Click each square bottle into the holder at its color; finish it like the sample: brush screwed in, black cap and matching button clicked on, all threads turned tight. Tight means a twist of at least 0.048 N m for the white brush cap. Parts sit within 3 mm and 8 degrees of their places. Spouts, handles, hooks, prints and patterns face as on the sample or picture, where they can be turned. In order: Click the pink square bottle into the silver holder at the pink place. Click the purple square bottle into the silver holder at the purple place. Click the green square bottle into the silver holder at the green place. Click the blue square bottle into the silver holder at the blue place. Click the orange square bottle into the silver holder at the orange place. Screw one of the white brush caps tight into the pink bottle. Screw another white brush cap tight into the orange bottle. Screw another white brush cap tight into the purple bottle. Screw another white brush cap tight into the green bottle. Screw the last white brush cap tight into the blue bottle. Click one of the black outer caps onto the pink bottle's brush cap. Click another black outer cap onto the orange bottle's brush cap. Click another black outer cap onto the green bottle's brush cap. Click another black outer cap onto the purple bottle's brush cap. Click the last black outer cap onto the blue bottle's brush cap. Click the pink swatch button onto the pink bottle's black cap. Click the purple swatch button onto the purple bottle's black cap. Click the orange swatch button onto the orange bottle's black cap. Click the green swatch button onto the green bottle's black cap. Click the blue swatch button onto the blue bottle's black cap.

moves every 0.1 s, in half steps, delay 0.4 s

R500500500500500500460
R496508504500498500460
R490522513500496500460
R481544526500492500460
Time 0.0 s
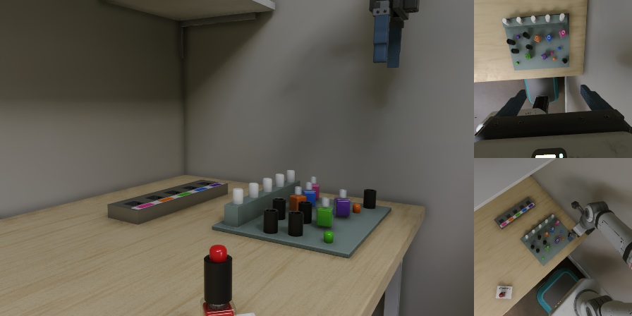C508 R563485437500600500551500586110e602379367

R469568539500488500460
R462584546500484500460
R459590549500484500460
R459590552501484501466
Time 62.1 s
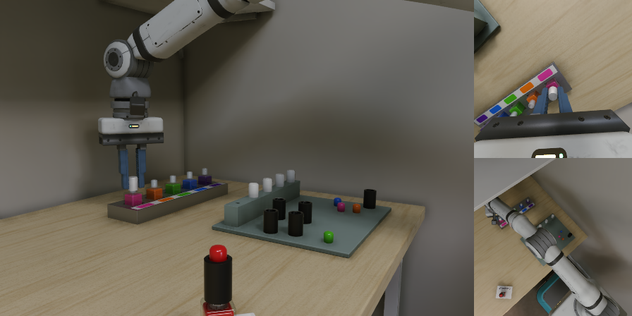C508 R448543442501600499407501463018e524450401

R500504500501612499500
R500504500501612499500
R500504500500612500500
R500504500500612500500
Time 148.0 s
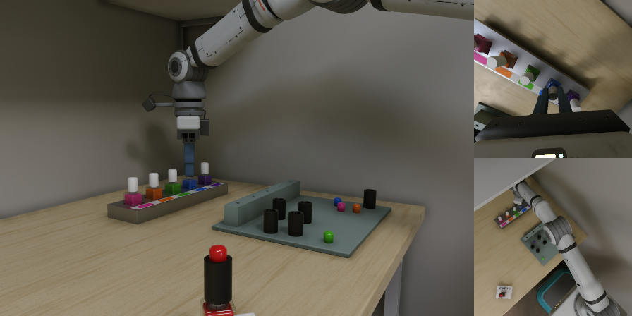C508 R470544477501600499502501600018e535453419

R499506501500614500500
R499506501501614499500
R499506501501612499500
R499506501501612501500
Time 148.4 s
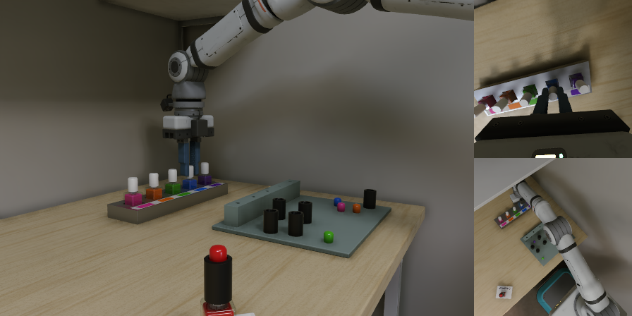C508 R470544477501600499568500574018e535453419

R499506501501612501500
R499506501501610499500
R499506501501602499500
R499506501500594500500
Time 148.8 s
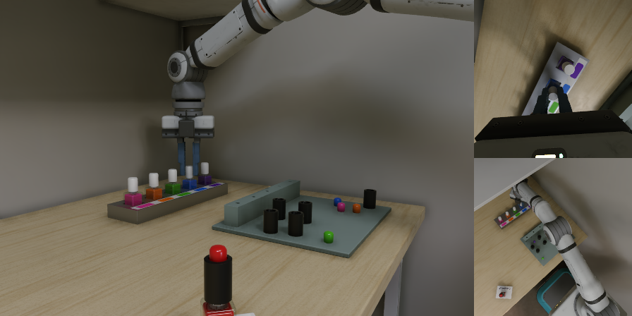C508 R470544477501600499599499489018e535453419

R499506501500584500500
R499504501501576501500
R499504501501564501500
R499502501500552500500
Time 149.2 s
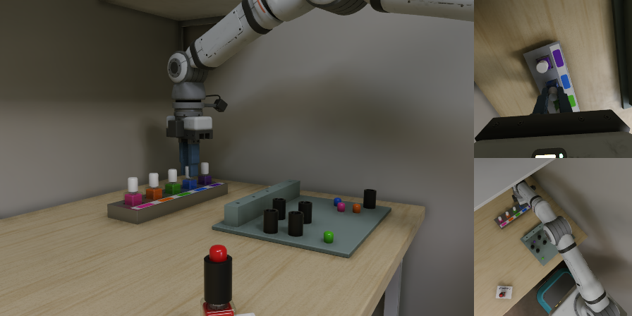C508 R470544477501600500562499421018e535453419

R500502500500530500500
R500502500500512500500
hold
hold
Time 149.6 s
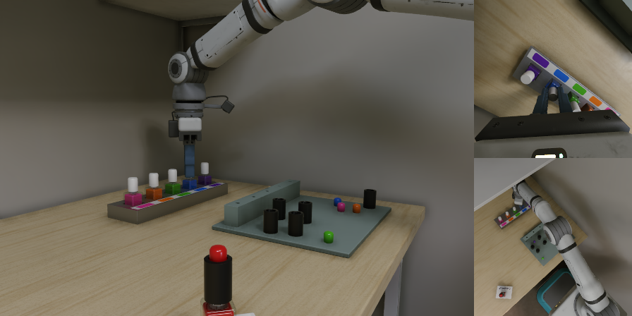C508 R470544477501600500516500401018e535453419

hold
hold
hold
hold
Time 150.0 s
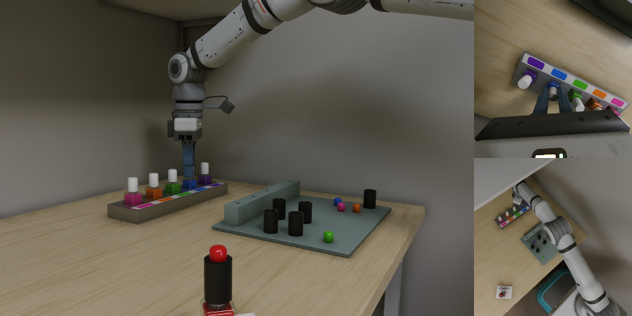C508 R470545477501600499497499400018e535453419

hold
R500502500500538500500
R500502500500570500500
R501502501500554500500
hold
R500502500500504500500
hold
R500502500501500499510
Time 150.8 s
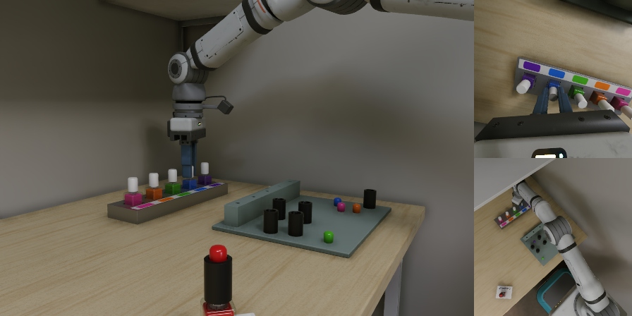C508 R470545477500600499472500404018e535453419

R500502500500500500508
hold
R501500501500500500500
R500494500
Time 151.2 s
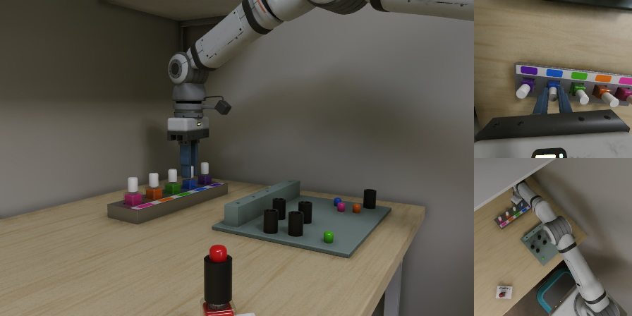C508 R470545477500600499463500407018e535453419

R500482500
R500468500
R503462497
R507464493500496500500
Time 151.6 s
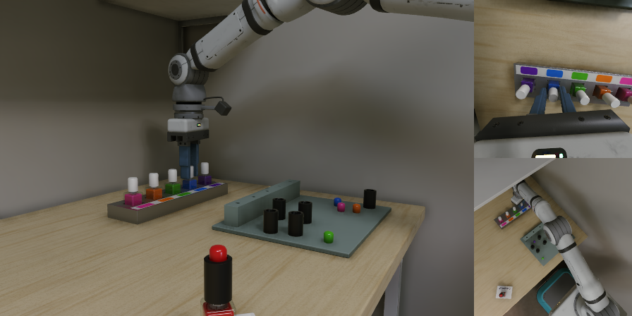C508 R470545477501600499463500407026e535453419

R525480479500484500500
R544498462500474500500
R558506450500466500500
R562508446500464500506
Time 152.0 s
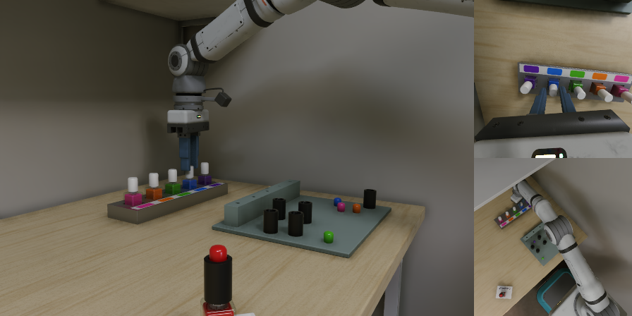C508 R470541477501600500463500407026e536450419

R564510447500462500500
R564510447500462500500
R565508446499462499500
R564508444499462499500
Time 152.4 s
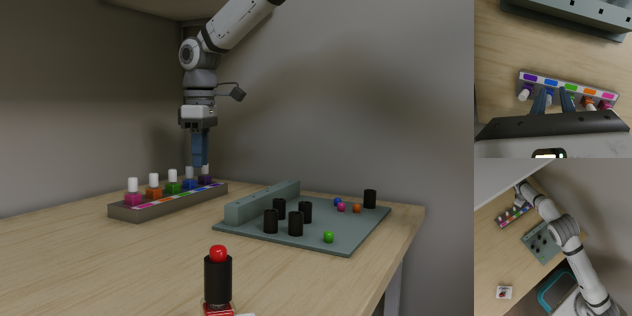C508 R478538470500600500480500402026e540436415

R562510446500462500500
R562510446500462500500
R564508447499462499500
R564508447499464499500
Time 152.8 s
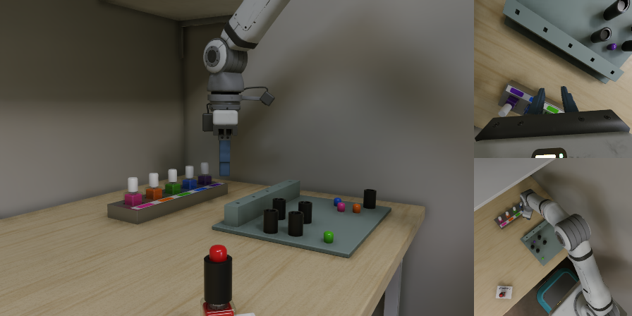C508 R492540458500600500508500400032e546422410

R564510444500464500500
R564510444500462500500
R562508446500462500500
R561508450499464499500
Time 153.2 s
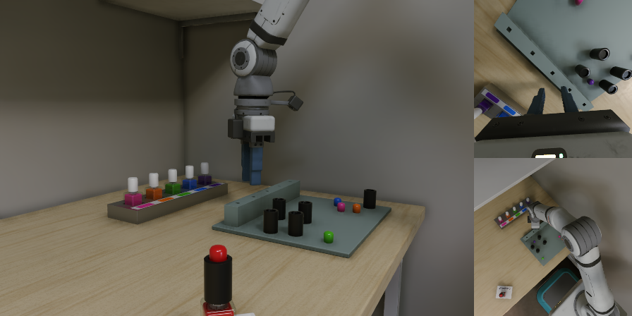C508 R504542448500600500533500406032e552413405

R550508459499470499500
R535506472500480500500
R517502485500490500500
R505500494
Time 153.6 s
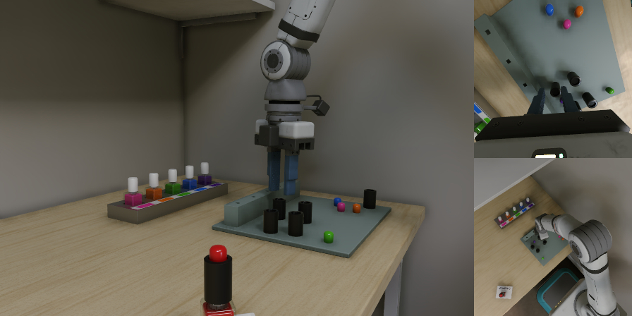C508 R519544435500600500561500421032e557406401

hold
R500500500
R500500500
R501510501
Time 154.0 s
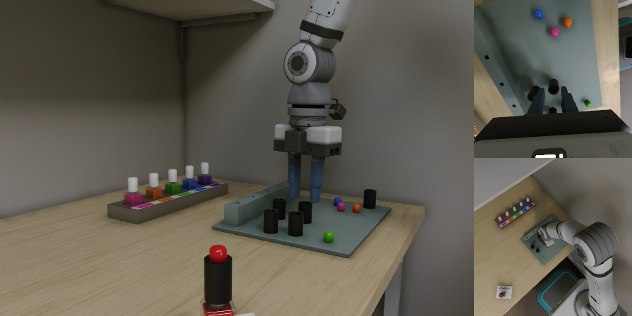C508 R527545428500600500573500432032e559403399

R501522501500500497500
R501526501
R500524500
R500514500
hold
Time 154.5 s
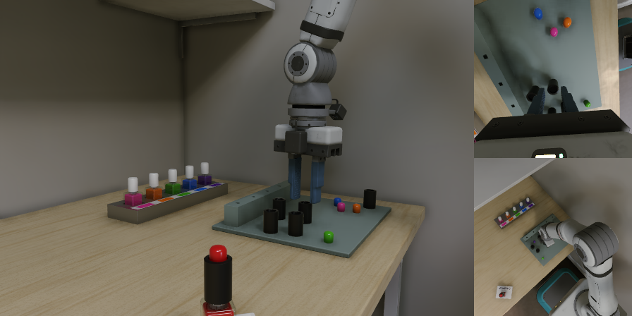C508 R527546428500600500573500432032e559404400

hold
R500498500500500500468
hold
R500500500
